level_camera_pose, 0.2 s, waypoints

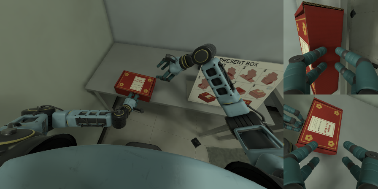R 107 387 391, -58 74 32, 12 -31 94, 50, tips 19 -33 131, 19 33 131, -19 33 131, -19 -33 131. L -45 545 312, 26 54 80, -17 84 -52, 16, tips 18 16 131, 19 -16 131, -19 -15 131, -19 16 131. Base. Head 8 58. Camera 1372, 0 85 53, 100 0 0
R527597348442574532512469594050t500500500i500500500m500500500r500500500 L489636328526554580483584448016t500500500i500500500m500500500r500500500 B500500500 E500500

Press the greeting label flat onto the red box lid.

L490636332527555580483584448017i500500501
